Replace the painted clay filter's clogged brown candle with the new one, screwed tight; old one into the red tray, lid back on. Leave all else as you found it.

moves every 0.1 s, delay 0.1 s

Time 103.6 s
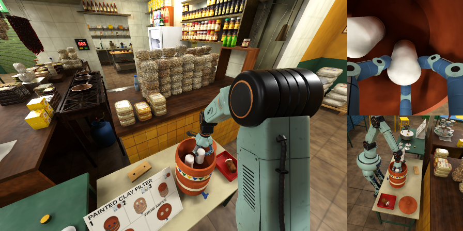C535 R544647360500600500589500546044t500468645i525515645m475516646e544526296

R500500498500553500500
R499500499500553500500
R499500499500554500500m529480482
R499500499500554500500
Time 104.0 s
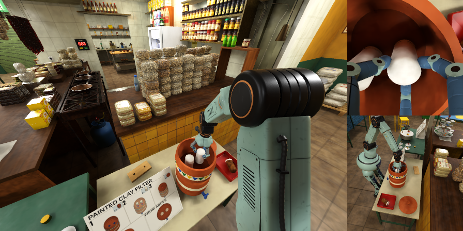C535 R544647359500600500595500467044t500468645i525515646m476516646e544526296

R499500499500553500500
R499500499500553500500
R499500499500543500500
R499500499500532500500t500519493i476487488m523485488
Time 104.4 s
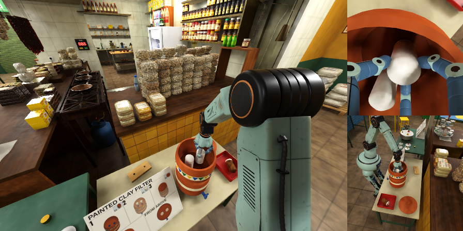C535 R544647359500600500543500410044t500468645i525515645m475515646e544525296

R499500500500517500500t500507498i491495497m508495497
Rt500499500i501500500m499501500
R499500500500501500500t500497500i502501500m497501500
Rm498501500
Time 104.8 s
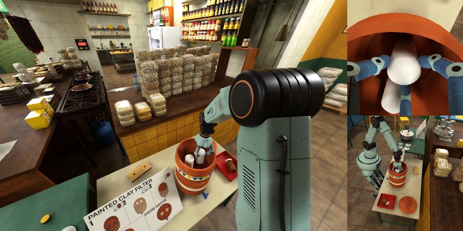C535 R543647359500600500522500403048t500466646i527515646m474516646e544525296

R500500500
R500499500500497500500
R500495500500487500500t500502500i499500500
R500491500500475500500
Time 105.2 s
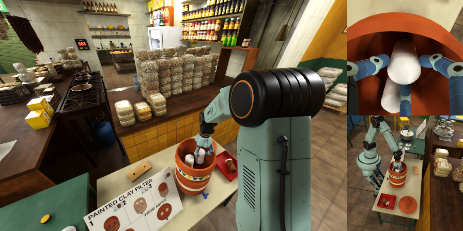C535 R543646359500600500526500403051t500465646i528516646m473517646e544525295

R501491500500461500500
R501493501499451500500
R501496501499447500500i502501500m498501500
R500499501500447500500t500499500i503501500m497501500
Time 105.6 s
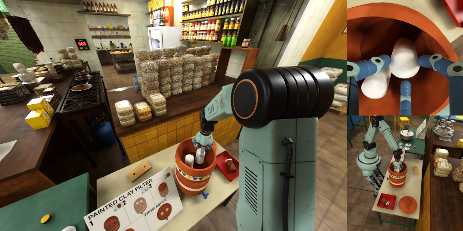C535 R544643359500600500578500437049t500467646i527516646m473517646e544524294

R500500501500446500500t500498501m497501501
R500500500500447500500
R500500500500447501500i501501501
R500500501500447501500
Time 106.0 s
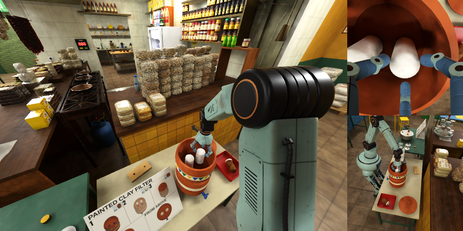C535 R544643359500600500599500514054t500465647i530517646m470518647e544524293

R500500501500447500500
R499500501500447500500
R499500500499446500500
R500500500499446500500
